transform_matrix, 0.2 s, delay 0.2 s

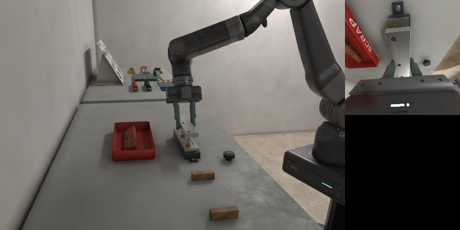R 548 -215 81, 12 41 -90, -95 30 1, 38. Base. Camera 987 510 391, -45 -84 -31, -88 47 2
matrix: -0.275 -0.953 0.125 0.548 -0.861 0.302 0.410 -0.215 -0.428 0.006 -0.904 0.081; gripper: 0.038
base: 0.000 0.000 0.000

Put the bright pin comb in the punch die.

matrix: -0.275 -0.953 0.124 0.548 -0.861 0.302 0.410 -0.215 -0.428 0.006 -0.904 0.061; gripper: 0.000
